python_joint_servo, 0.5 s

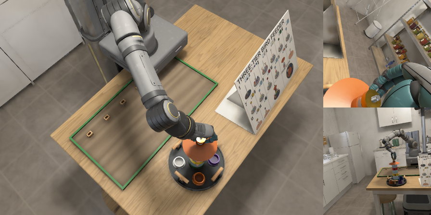R joints 55 40 29 70 19 63 -80, 527 -217 267, 0 0 -100, 78 63 0, 23, tips 12 21 104, 20 57 105, 5 56 105. Torso joints 558. Base. Camera 652 -477 1001, -35 32 -88, 76 64 -7
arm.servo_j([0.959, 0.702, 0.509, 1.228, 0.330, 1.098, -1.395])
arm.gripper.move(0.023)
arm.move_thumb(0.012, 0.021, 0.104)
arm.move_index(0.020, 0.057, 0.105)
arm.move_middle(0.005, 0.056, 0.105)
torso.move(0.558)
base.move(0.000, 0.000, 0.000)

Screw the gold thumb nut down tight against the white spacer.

arm.servo_j([0.677, 0.353, 0.192, 1.687, 0.221, 0.493, -0.441])
arm.gripper.move(0.007)
arm.move_thumb(0.014, 0.032, 0.101)
arm.move_index(0.020, 0.055, 0.105)
arm.move_middle(0.005, 0.053, 0.104)
